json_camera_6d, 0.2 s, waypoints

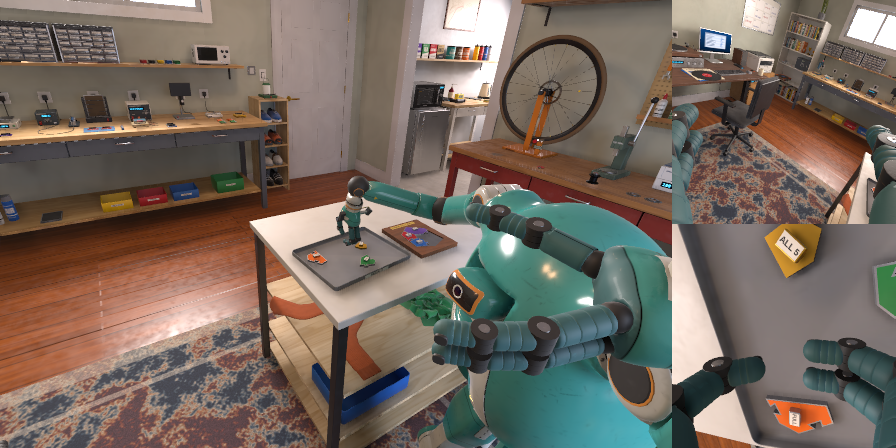R 32 52 1287, -18 74 65, 47 64 -61, 26, tips 0 -22 129, 12 21 130, -12 21 131. L 109 35 279, -91 -17 39, 41 -60 69, 126, tips 0 75 145, 12 -74 147, -12 -74 147. Base. Camera 693, 5 -89 -45
{"right": {"position": [0.032, 0.052, 1.287], "rotation": [0.865, -0.196, 0.461, 0.469, 0.643, -0.605], "gripper": 0.026, "thumb": [0.000, -0.022, 0.129], "index": [0.012, 0.021, 0.130], "middle": [-0.012, 0.021, 0.131]}, "left": {"position": [0.109, 0.035, 0.279], "rotation": [-0.120, -0.780, -0.614, 0.406, -0.603, 0.687], "gripper": 0.126, "thumb": [0.000, 0.075, 0.145], "index": [0.012, -0.074, 0.147], "middle": [-0.012, -0.074, 0.147]}, "base": [0.000, 0.000, 0.000]}

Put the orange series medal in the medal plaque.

{"right": {"position": [-0.048, 0.081, 1.245], "rotation": [0.875, -0.186, 0.448, 0.480, 0.459, -0.748], "gripper": 0.026, "thumb": [0.000, -0.022, 0.129], "index": [0.012, 0.021, 0.130], "middle": [-0.012, 0.022, 0.131]}, "left": {"position": [0.110, 0.035, 0.280], "rotation": [-0.121, -0.779, -0.615, 0.402, -0.605, 0.687], "gripper": 0.126, "thumb": [0.000, 0.075, 0.145], "index": [0.012, -0.074, 0.147], "middle": [-0.012, -0.074, 0.147]}, "base": [0.000, 0.000, 0.000]}
